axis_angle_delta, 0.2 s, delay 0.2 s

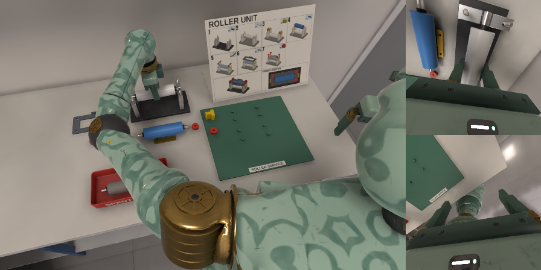R 350 -177 1067, 0 0 -100, -9 -100 0, 110. L 558 437 950, 2 -5 -100, 96 29 0, 39. Base. Camera -5 225 1584, 52 3 -85, 7 -100 0

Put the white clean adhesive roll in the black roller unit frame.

right position: 0.0 0.0 0.0
left position: 0.1 0.0 -0.3; rotation: 0.96 0.27 0.07 1.6; gripper: 2.9
base: 0.0 0.0 0.0
